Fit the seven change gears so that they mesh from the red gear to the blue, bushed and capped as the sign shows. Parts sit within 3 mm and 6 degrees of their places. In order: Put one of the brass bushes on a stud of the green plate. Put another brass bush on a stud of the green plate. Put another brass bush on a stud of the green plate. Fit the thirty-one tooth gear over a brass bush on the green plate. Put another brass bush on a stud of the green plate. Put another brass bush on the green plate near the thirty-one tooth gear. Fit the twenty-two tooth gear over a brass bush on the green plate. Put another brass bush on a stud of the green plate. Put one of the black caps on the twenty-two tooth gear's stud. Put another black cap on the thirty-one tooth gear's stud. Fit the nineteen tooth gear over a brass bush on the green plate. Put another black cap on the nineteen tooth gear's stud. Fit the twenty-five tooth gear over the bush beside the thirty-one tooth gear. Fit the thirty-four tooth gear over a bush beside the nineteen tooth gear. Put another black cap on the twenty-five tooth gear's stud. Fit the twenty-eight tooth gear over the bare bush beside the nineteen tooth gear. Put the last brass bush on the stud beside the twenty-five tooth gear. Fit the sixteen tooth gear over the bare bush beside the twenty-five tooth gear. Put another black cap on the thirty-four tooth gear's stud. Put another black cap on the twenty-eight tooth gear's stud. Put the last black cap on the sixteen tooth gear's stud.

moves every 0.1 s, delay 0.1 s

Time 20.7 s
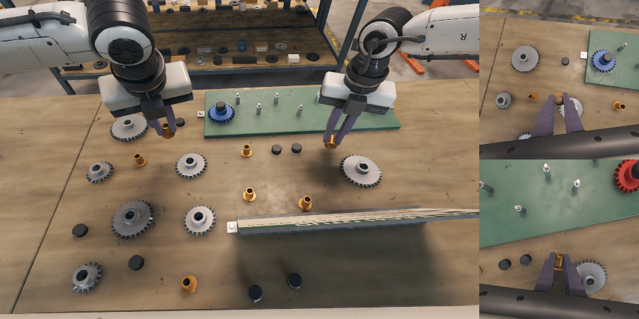C554 R557614342504599510595500469017e602518284 L459595336489594533594499534017e396532288

R500500501516506495500
R500501501516506494500e504499497
R499500500515506493500e499505502 L500500500
R499499501515506493500
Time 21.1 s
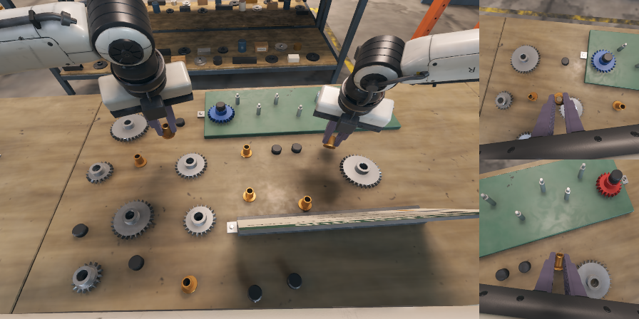C554 R557614342515593533592499460017e604519283 L459595336489594533594499534017e396532288

R500500502515506493500
R500500502515506493500
R500500501515506492500
R500500501515506492500
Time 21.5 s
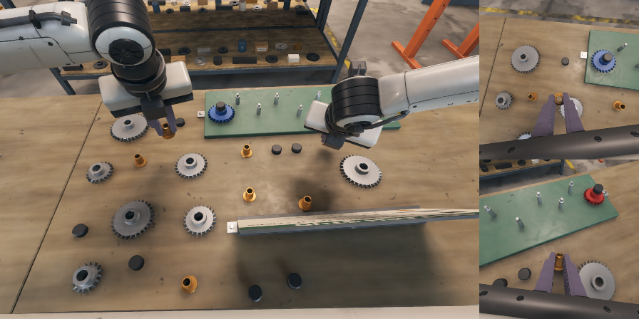C554 R557614342527583549588500453017e601520286 L459595336489594533594499534017e396532288

R500500501515506492500
R500500501514506491500
R499499502514506491500
R499499501512505492500
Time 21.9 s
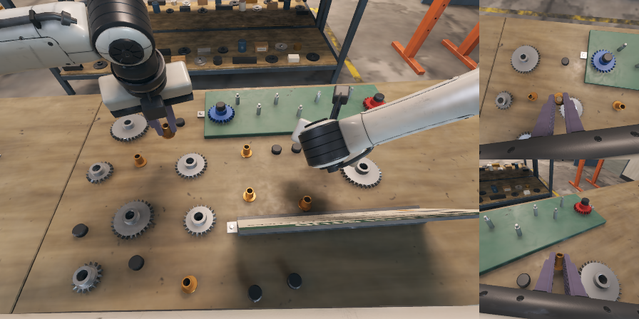C554 R557614343543563564583500444017e587526294 L459595336489594533594499534017e396532288

R500500500509503494500
R500502500506502496500
R500506500
R500508500
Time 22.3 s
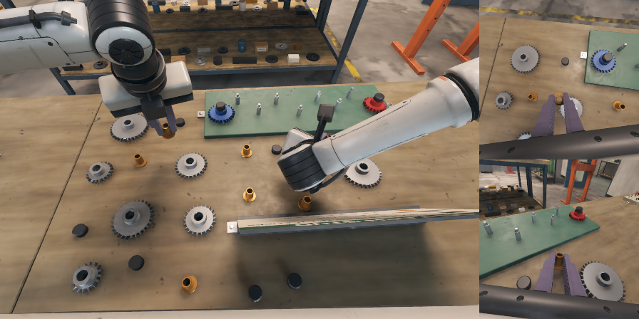C554 R556614343549554568581500441017e582530297 L459595336489594533594499534017e396532288

R500506500
R500503500500500501525
hold
hold
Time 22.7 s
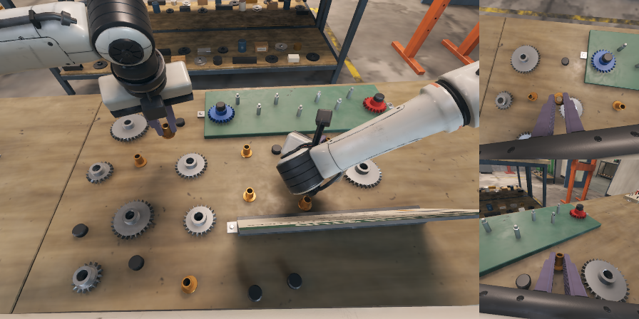C554 R556617343549554568581500441026e581532297 L459595336489594533594499534017e396532288

hold
hold
hold
R500495500
R500486500
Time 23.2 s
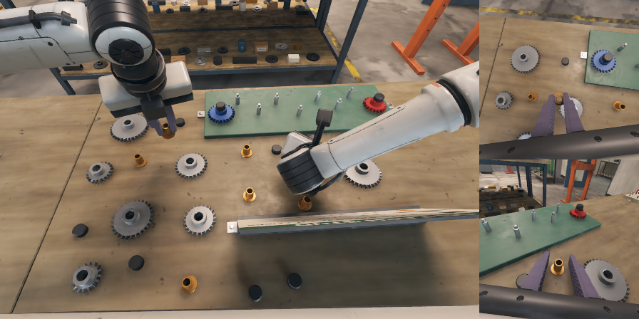C554 R556617343549554568581500441042e581532297 L459595336489594533594499534017e396532288

R501475500e504481497
R501466500
R500471500
R500487500
